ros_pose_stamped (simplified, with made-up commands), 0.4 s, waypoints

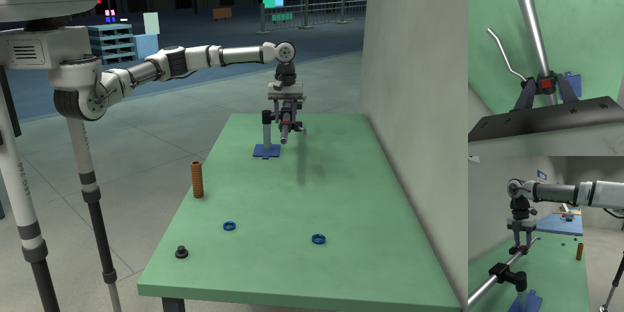R 759 341 177, 0 0 -100, -100 1 0, 44. Base. Camera 793 -946 578, -15 91 -38, 99 15 -4
pose: {position: {x: 0.7589, y: 0.3413, z: 0.1769}, orientation: {x: -0.705, y: 0.710, z: -0.001, w: 0.002}}
gripper: {position: 0.0437}
base: {forward: 0.0000, left: 0.0000, turn_left: 0.000}

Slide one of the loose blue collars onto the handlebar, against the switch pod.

pose: {position: {x: 0.7587, y: 0.3335, z: 0.1976}, orientation: {x: -0.705, y: 0.710, z: -0.002, w: -0.001}}
base: {forward: 0.0000, left: -0.0001, turn_left: 0.000}
